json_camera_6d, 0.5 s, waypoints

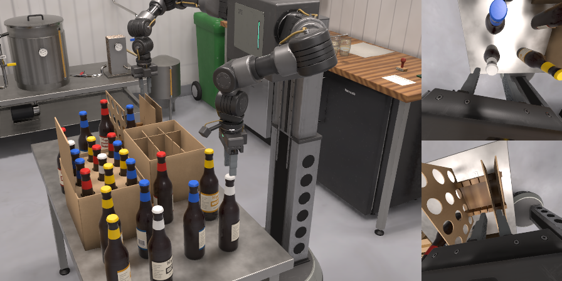R -298 -227 2160, 0 90 44, 89 -20 41, 22. L 58 79 1411, 0 90 44, -22 -43 88, 50. Base. Camera 988, 0 -90 -44
{"right": {"position": [-0.298, -0.227, 2.160], "rotation": [-0.454, -0.388, 0.802, 0.891, -0.197, 0.409], "gripper": 0.022}, "left": {"position": [0.058, 0.079, 1.411], "rotation": [-0.976, 0.094, -0.194, -0.216, -0.432, 0.876], "gripper": 0.050}, "base": [0.000, 0.000, 0.000]}

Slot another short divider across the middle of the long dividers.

{"right": {"position": [-0.299, -0.160, 2.193], "rotation": [-0.454, -0.388, 0.802, 0.891, -0.197, 0.409], "gripper": 0.022}, "left": {"position": [0.058, 0.079, 1.411], "rotation": [-0.976, 0.096, -0.194, -0.217, -0.432, 0.875], "gripper": 0.050}, "base": [0.000, 0.000, 0.000]}
